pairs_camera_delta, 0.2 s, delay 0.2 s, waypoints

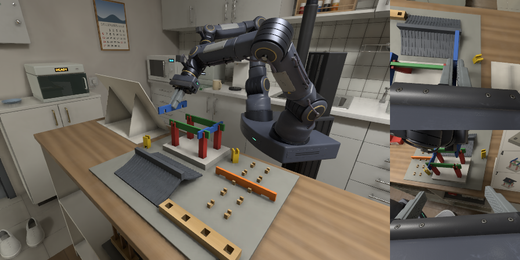R 34 -312 927, -17 89 -43, -91 2 42, 110. L -83 -96 731, -45 87 -19, -76 -26 60, 7. Base. Camera 1269, 1 -92 -38

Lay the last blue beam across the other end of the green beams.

R: position x=-1 y=+0 z=+0 rotation rx=+0.0 ry=+0.0 rz=+0.1 | L: position x=+31 y=+5 z=+18 rotation rx=+0.1 ry=+0.0 rz=-0.3 grip=-7 | base forward=+0 left=+0 turn_left=+0.0
